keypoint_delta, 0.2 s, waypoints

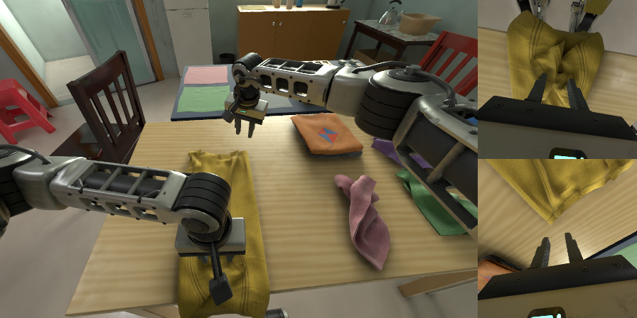R 18 378 490, -2 98 18, -94 -8 34, 30. L -45 423 132, 0 100 0, -100 0 -3, 40. Base. Head -6 46. Camera 1233, 0 72 70, 100 0 0

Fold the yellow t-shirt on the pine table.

R500500499500503486497501500 L496487508500500505500500496 B500500500
